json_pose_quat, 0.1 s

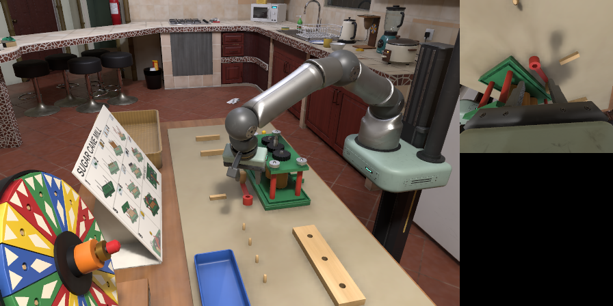R 616 222 100, -20 -38 -90, 88 -47 0, 48. Base. Camera 852 1017 592, -20 -87 -45, -98 22 1
{"arm": {"position": [0.616, 0.222, 0.100], "rotation": [0.113, 0.838, 0.500, -0.188], "gripper": 0.048}, "base": [0.000, 0.000, 0.000]}

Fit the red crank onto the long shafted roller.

{"arm": {"position": [0.616, 0.222, 0.077], "rotation": [0.125, 0.814, 0.527, -0.211], "gripper": 0.043}}
